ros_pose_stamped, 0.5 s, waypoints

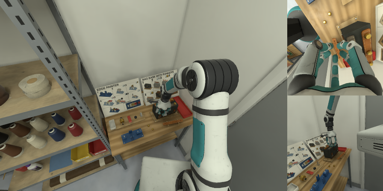R 537 110 200, 0 0 -100, 63 -78 -1, 28, tips 0 -22 146, 21 -7 147, 13 17 147, -13 18 147, -20 -7 147. Base. Camera 21 197 953, 66 8 -75, 12 -99 0
pose: {position: {x: 0.5369, y: 0.1105, z: 0.1998}, orientation: {x: -0.942, y: -0.335, z: 0.002, w: 0.003}}
gripper: {position: 0.0276}
thumb: {thumb_x: 0.0000, thumb_y: -0.0219, thumb_z: 0.1460}
index: {index_x: 0.0206, index_y: -0.0071, index_z: 0.1469}
middle: {middle_x: 0.0127, middle_y: 0.0174, middle_z: 0.1466}
ring: {ring_x: -0.0126, ring_y: 0.0180, ring_z: 0.1470}
little: {little_x: -0.0205, little_y: -0.0067, little_z: 0.1467}
base: {forward: 0.0000, left: 0.0000, turn_left: 0.000}

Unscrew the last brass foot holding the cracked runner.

pose: {position: {x: 0.5938, y: 0.0594, z: 0.1997}, orientation: {x: -0.982, y: 0.187, z: 0.000, w: 0.001}}
gripper: {position: 0.0266}
thumb: {thumb_x: 0.0000, thumb_y: -0.0220, thumb_z: 0.1460}
index: {index_x: 0.0199, index_y: -0.0061, index_z: 0.1460}
middle: {middle_x: 0.0120, middle_y: 0.0173, middle_z: 0.1463}
ring: {ring_x: -0.0125, ring_y: 0.0175, ring_z: 0.1465}
little: {little_x: -0.0199, little_y: -0.0068, little_z: 0.1466}
base: {forward: -0.0003, left: 0.0002, turn_left: 0.000}
